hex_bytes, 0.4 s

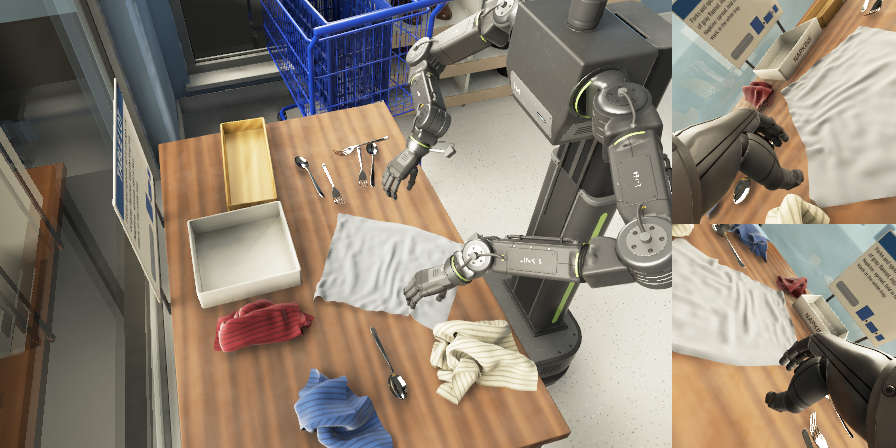R 142 1024 1051, -1 100 0, -81 -1 -59, 40, tips 13 15 104, 18 68 105, 3 68 105, -11 69 102, -23 69 92. L 168 1018 707, -1 100 0, 99 1 -10, 42, tips 13 -13 104, 17 -67 105, 3 -68 105, -10 -68 102, -23 -70 91. Base. Camera 1906, -2 74 68, 100 3 0

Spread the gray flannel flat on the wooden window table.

BB57DD8937FD8217AF75F8008187FF8007E280D8007EE7F38008008008008008008158688B8803809ABC73D800800800800800800800800800800800800800800800800800800
